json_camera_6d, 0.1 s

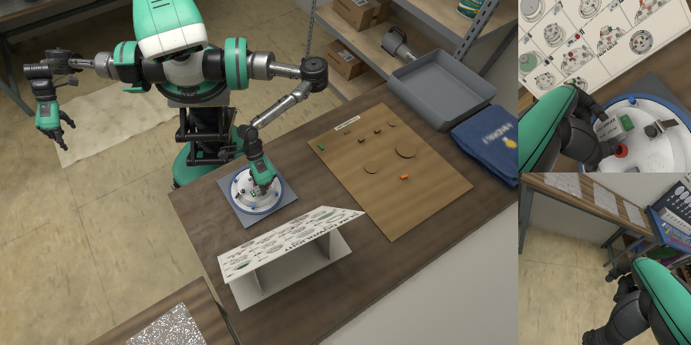R -664 -126 1085, 3 50 87, 2 87 -50, 55, tips 15 -1 125, 15 94 125, 6 43 74, -10 40 66, -22 39 60. L 2 56 1121, 0 50 86, -50 -75 44, 14, tips 15 -27 124, 15 -68 125, 7 -45 63, -10 -43 56, -22 -42 51. Base. Camera 1870, -3 -50 -87
{"right": {"position": [-0.664, -0.126, 1.085], "rotation": [0.999, -0.030, -0.018, 0.017, 0.865, -0.501], "gripper": 0.055, "thumb": [0.015, -0.001, 0.125], "index": [0.015, 0.094, 0.125], "middle": [0.006, 0.043, 0.074], "ring": [-0.010, 0.040, 0.066], "little": [-0.022, 0.039, 0.060]}, "left": {"position": [0.002, 0.056, 1.121], "rotation": [-0.867, 0.431, -0.249, -0.498, -0.748, 0.438], "gripper": 0.014, "thumb": [0.015, -0.027, 0.124], "index": [0.015, -0.068, 0.125], "middle": [0.007, -0.045, 0.063], "ring": [-0.010, -0.043, 0.056], "little": [-0.022, -0.042, 0.051]}, "base": [0.000, 0.000, 0.000]}

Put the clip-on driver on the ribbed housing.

{"right": {"position": [-0.663, -0.126, 1.085], "rotation": [0.999, -0.030, -0.018, 0.017, 0.865, -0.501], "gripper": 0.054, "thumb": [0.015, -0.001, 0.125], "index": [0.015, 0.094, 0.126], "middle": [0.006, 0.043, 0.075], "ring": [-0.010, 0.040, 0.067], "little": [-0.021, 0.039, 0.060]}, "left": {"position": [0.001, 0.055, 1.121], "rotation": [-0.867, 0.431, -0.249, -0.498, -0.748, 0.439], "gripper": 0.015, "thumb": [0.015, -0.026, 0.124], "index": [0.015, -0.069, 0.125], "middle": [0.007, -0.045, 0.063], "ring": [-0.011, -0.043, 0.055], "little": [-0.021, -0.041, 0.051]}, "base": [0.000, 0.000, 0.000]}
